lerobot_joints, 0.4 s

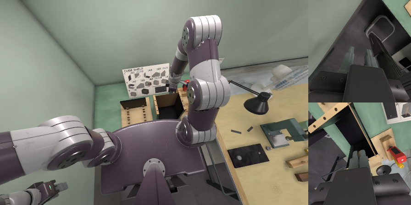R joints 2 27 23 117 -5 12 -67, 372 -202 1152, 1 -2 -100, 95 -33 2, 6. L joints 120 -2 23 131 0 27 -90, -63 401 1265, -1 1 -100, 49 -87 -1, 30. Torso joints 994. Base. Camera 0 -11 1847, 41 -7 -91, -18 -98 0
{"right_j1.pos": 1.5, "right_j2.pos": 27.2, "right_j3.pos": 23.4, "right_j4.pos": 116.9, "right_j5.pos": -5.4, "right_j6.pos": 12.0, "right_j7.pos": -67.2, "right_grip.pos": 7, "left_j1.pos": 120.0, "left_j2.pos": -1.8, "left_j3.pos": 23.1, "left_j4.pos": 130.7, "left_j5.pos": -0.3, "left_j6.pos": 27.2, "left_j7.pos": -90.2, "left_grip.pos": 31, "t1.pos": 994.1, "forward.pos": 0.0, "left.pos": 0.0, "turn_left.pos": 0.0}

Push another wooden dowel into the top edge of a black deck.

{"right_j1.pos": -16.3, "right_j2.pos": 31.8, "right_j3.pos": 24.5, "right_j4.pos": 113.4, "right_j5.pos": -2.7, "right_j6.pos": 9.7, "right_j7.pos": -68.1, "right_grip.pos": 0, "left_j1.pos": 120.1, "left_j2.pos": -1.7, "left_j3.pos": 23.1, "left_j4.pos": 130.7, "left_j5.pos": -0.3, "left_j6.pos": 27.3, "left_j7.pos": -90.3, "left_grip.pos": 31, "t1.pos": 994.1, "forward.pos": 0.0, "left.pos": 0.1, "turn_left.pos": 0.0}
